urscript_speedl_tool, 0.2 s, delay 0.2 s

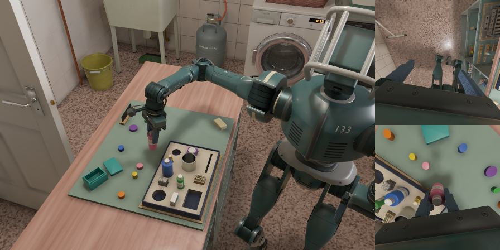R -140 904 911, -12 99 -6, -52 -1 86, 32. L 429 746 429, 0 100 0, -81 0 59, 110. Base. Camera 1024, 0 68 73, 100 1 0

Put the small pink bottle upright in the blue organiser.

speedl(in_tool([-0.139, -0.087, 0.014, 0.00, 0.00, 0.00]), a=5) # right
rq_move(192) # right
speedl(in_tool([0.000, 0.000, 0.000, 0.00, 0.00, 0.00]), a=5) # left
rq_move(0) # left
set_base([0.000, 0.000, 0.00])
